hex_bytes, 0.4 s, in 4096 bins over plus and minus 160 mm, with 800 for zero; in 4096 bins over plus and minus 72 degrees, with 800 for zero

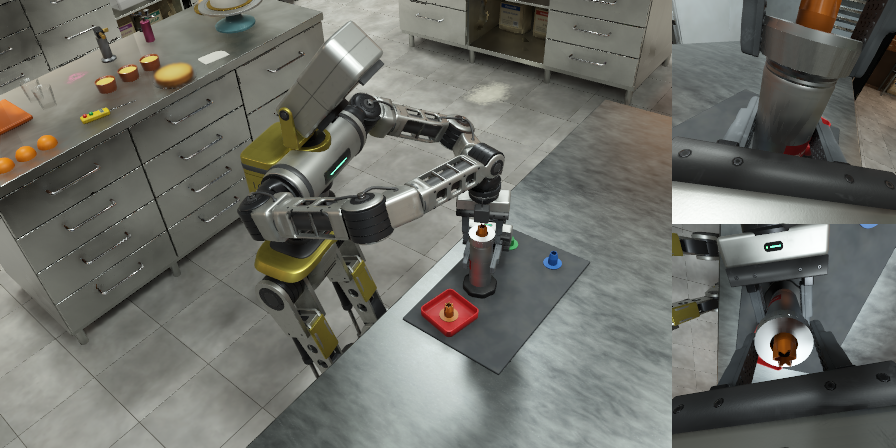R 216 983 1068, 0 100 1, 97 0 -26, 58. L 209 1055 1050, -36 9 -93, -93 0 36, 51. Base. Camera 1157, -8 65 76, 99 12 0

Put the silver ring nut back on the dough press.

801802805801802D288F08008008008008008009FA800800800
